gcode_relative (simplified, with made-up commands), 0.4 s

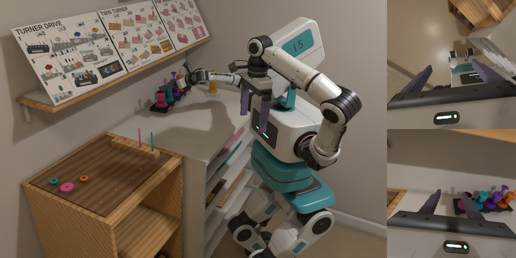R 400 -642 203, 58 -71 -40, -77 -63 0, 68. L 274 133 351, 0 0 -100, 0 -100 0, 128. Base. Camera 789 1044 876, -27 -83 -48, -95 31 0

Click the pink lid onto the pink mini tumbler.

T1 G91 G1 X0.3 Y0.3 Z0.2
M100 (base) 8.4 0.1 3.7
